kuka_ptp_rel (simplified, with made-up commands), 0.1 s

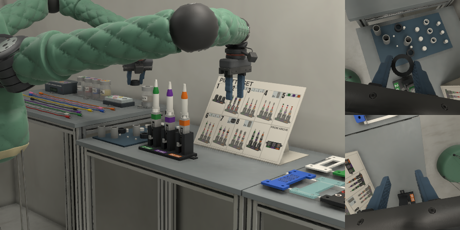R joints 122 66 -121 106 -79 85 -58, 726 -466 274, 0 0 -100, -100 -7 0, 46. L joints 112 23 -111 112 86 -102 -33, 713 60 263, 25 51 -82, 90 -44 0, 37. Torso joints 707. Camera -619 -1731 591, 64 74 -20, 76 -65 0

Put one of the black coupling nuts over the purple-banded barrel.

L: PTP_REL {A1 0.83, A2 -1.30, A3 0.57, A4 -0.71, A5 -0.43, A6 0.72, A7 -3.25}
L: GRIP(0.3)
